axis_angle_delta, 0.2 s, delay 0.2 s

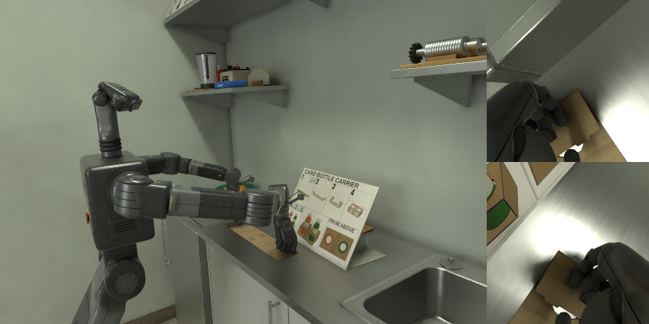R 545 -114 927, -1 51 -86, 2 -86 -51, 17, tips 17 24 107, 17 67 107, 6 44 74, -10 40 66, -22 39 60. L 540 231 928, 1 -51 -86, 1 -86 51, 16, tips 17 -25 106, 17 -67 107, 6 -43 74, -10 -40 66, -21 -39 60. Base. Camera -130 -1118 1507, 46 87 -19, 88 -47 -6

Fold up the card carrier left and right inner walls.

right position: 0.0 -3.6 -1.2; rotation: -1.00 0.02 0.00 9.8; gripper: 1.8; thumb: 0.0 0.0 0.0; index: -0.1 0.4 0.1; middle: 0.0 0.0 0.0; ring: 0.0 -0.1 0.0; little: 0.0 0.0 0.0
left position: 0.0 3.6 -1.2; rotation: 1.00 0.04 0.00 9.8; gripper: 1.7; thumb: 0.0 0.0 0.1; index: -0.1 -0.4 0.2; middle: 0.1 -0.1 0.1; ring: 0.0 0.0 0.0; little: 0.0 0.0 0.0
base: 0.0 0.0 0.0
